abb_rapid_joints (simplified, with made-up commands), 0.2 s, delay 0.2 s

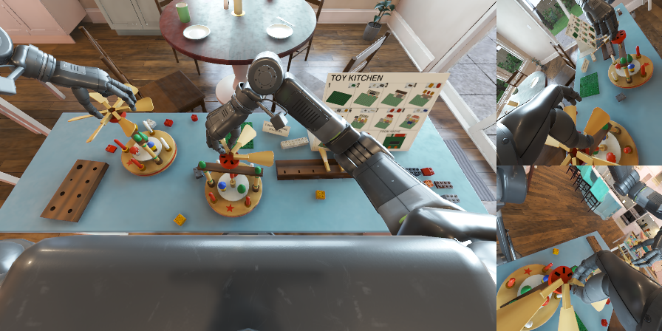R joints 54 12 -53 103 81 -89 -41, 338 68 285, 4 7 -100, -43 90 4, 6, tips 14 35 124, 24 56 125, 6 56 125, -10 42 56, -22 42 51. L joints 60 74 -50 93 111 -77 -51, 432 381 332, 1 0 -100, -43 90 0, 74, tips 15 -2 125, 24 -92 126, 6 -92 126, -10 -40 66, -21 -39 60. Torso joints 373. Base. Head 0 62. Camera 57 3 706, 47 0 -88, 0 -100 0
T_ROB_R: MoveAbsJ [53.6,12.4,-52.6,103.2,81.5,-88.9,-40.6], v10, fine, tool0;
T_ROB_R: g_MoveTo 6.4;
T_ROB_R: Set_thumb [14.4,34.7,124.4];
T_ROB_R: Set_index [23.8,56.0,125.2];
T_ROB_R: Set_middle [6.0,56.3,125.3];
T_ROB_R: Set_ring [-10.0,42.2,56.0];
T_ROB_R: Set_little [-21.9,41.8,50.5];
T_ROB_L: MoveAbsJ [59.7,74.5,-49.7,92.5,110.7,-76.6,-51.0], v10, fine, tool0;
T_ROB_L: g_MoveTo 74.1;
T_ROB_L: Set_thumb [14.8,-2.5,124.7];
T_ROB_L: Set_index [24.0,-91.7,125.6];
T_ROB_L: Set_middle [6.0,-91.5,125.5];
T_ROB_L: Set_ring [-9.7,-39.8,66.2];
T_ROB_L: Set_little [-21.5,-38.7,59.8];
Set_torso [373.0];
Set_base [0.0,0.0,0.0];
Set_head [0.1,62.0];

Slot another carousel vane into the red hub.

T_ROB_R: MoveAbsJ [52.6,12.8,-53.2,103.0,80.7,-88.2,-41.6], v30, fine, tool0;
T_ROB_R: g_MoveTo 0.0;
T_ROB_R: Set_thumb [16.9,56.2,116.3];
T_ROB_R: Set_index [21.2,45.4,121.4];
T_ROB_R: Set_middle [5.3,45.0,120.0];
T_ROB_R: Set_ring [-10.5,41.7,56.6];
T_ROB_R: Set_little [-21.6,41.8,50.4];
T_ROB_L: g_MoveTo 74.7;
T_ROB_L: Set_thumb [14.8,-1.8,124.9];
T_ROB_L: Set_index [23.9,-91.8,125.6];
T_ROB_L: Set_middle [6.0,-92.0,125.5];
T_ROB_L: Set_little [-21.3,-38.6,59.8];
Set_base [-0.1,0.0,0.0];
